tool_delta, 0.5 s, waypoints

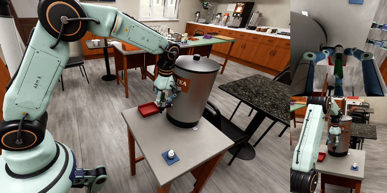R 96 397 536, 1 100 0, -100 1 -1, 36, tips 0 -25 146, 23 13 146, -22 13 146. Camera 1365, 1 57 82, 100 -3 0

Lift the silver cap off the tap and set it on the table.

R502500482500500501485t500508497i491496496m509494496
